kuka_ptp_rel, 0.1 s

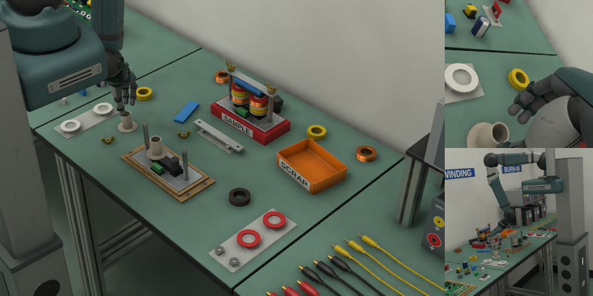R joints -36 78 120 -55 0, 354 233 75, 0 0 -100, 81 59 0, 35, tips 15 22 125, 24 72 125, 6 72 125. Torso joints 916. Base. Camera -419 -1095 1136, 50 60 -62, 76 -65 -1

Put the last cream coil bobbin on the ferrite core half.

PTP_REL {A1 -0.19, A2 1.38, A3 -1.46, A4 0.09, A5 0.15}
